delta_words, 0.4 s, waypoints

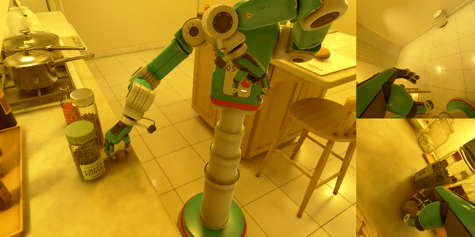R -146 448 455, 0 100 0, -80 0 -61, 21, tips 10 16 83, 14 46 83, 2 47 83, -8 45 80, -18 46 72. L 155 254 441, 0 100 0, -98 0 20, 40, tips 10 -6 82, 15 -56 83, 4 -56 83, -7 -26 43, -14 -26 39. Camera 463, 1 59 81, 100 -2 0

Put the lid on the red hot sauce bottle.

R right 0 tipaway 0 close 17t501515496i499491498m501497499r500497500l500497500 L right 0 close 1t500500500i500500500m500500500r500500500l499500500
